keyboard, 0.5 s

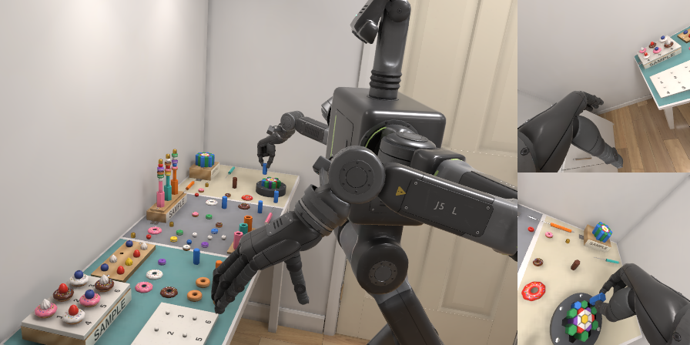R 68 595 1779, 0 100 -1, -74 1 68, 4, tips 15 33 124, 16 60 125, 6 45 63, -10 43 56, -22 42 51. L 32 390 576, 0 100 0, 100 0 8, 96, tips 15 12 123, 21 -106 124, 4 -106 125, -13 -107 122, -28 -104 102. Base. Camera 1503, 2 33 94, 100 -7 0

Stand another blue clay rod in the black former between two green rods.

R> d3 f2 w2 x4
